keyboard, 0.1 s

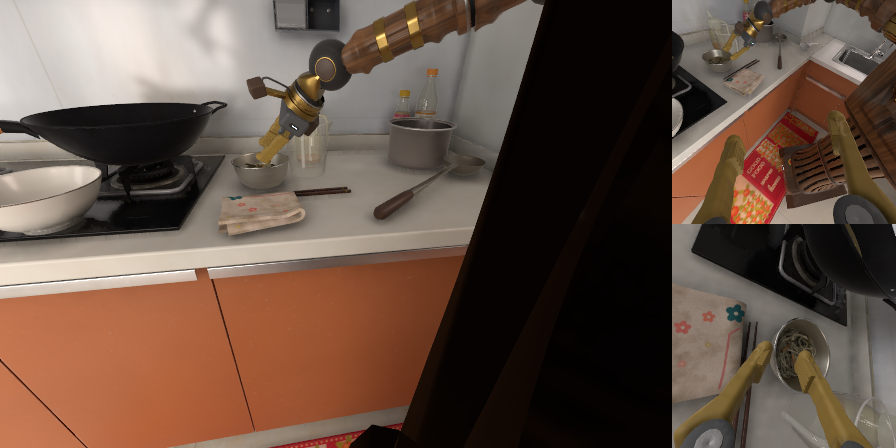R -141 150 564, -64 72 28, -5 -40 91, 30. L -328 -28 90, 67 53 51, 73 -39 -56, 100. Camera 255, 1 50 86, 100 -1 0

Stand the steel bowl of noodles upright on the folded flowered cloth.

-
